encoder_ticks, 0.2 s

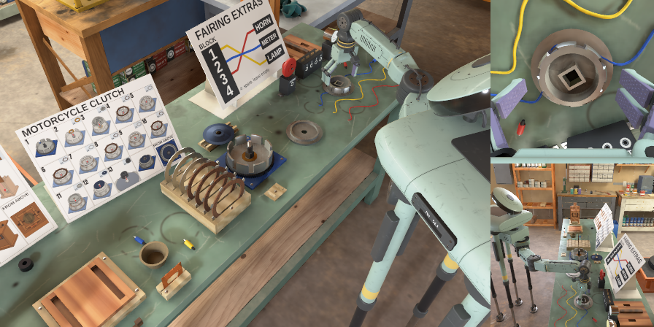R joints 37 102 -87 50 98 -100 10, 879 -137 862, 0 0 -100, -6 100 0, 115. Torso joints 548. Base. Camera -344 647 1837, 66 -21 -72, -31 -95 -1
2473,3209,1053,2615,3161,914,2159,115,548,0,0,2048

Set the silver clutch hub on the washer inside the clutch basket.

2475,3202,1055,2620,3155,918,2263,115,548,0,0,2048
